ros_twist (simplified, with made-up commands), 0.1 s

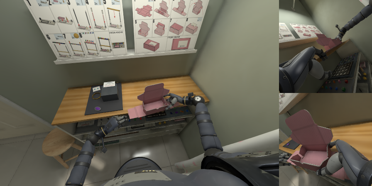R 499 -250 848, -12 84 -53, 99 15 1, 92, tips 16 -5 124, 25 106 124, 8 97 125, -10 43 56, -22 42 51. L 425 47 779, 39 -72 -57, -27 50 -82, 45, tips 15 -15 124, 23 -75 126, 6 -75 125, -10 -40 66, -22 -39 60. Base. Head -9 49. Camera 126 -12 1421, 65 -10 -75, -15 -99 0

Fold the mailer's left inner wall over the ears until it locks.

right_twist: {linear: {x: 0.000, y: 0.000, z: 0.000}, angular: {x: 0.00, y: 0.00, z: 0.00}}
right_gripper: {position: 0.076}
right_thumb: {thumb_x: 0.000, thumb_y: 0.000, thumb_z: 0.000}
right_index: {index_x: 0.000, index_y: 0.000, index_z: 0.000}
right_middle: {middle_x: 0.000, middle_y: 0.000, middle_z: 0.000}
right_ring: {ring_x: 0.000, ring_y: 0.000, ring_z: 0.000}
right_little: {little_x: 0.000, little_y: 0.000, little_z: 0.000}
left_twist: {linear: {x: 0.000, y: 0.000, z: 0.000}, angular: {x: 0.00, y: 0.00, z: 0.00}}
left_gripper: {position: 0.039}
left_thumb: {thumb_x: 0.000, thumb_y: 0.000, thumb_z: 0.000}
left_index: {index_x: 0.000, index_y: 0.000, index_z: 0.000}
left_middle: {middle_x: 0.000, middle_y: 0.000, middle_z: 0.000}
left_ring: {ring_x: -0.010, ring_y: 0.000, ring_z: 0.000}
left_little: {little_x: 0.000, little_y: 0.000, little_z: 0.000}
cmd_vel: {linear: {x: 0.000, y: 0.000}, angular: {z: 0.00}}
head: {pan: 0.00, tilt: 0.00}
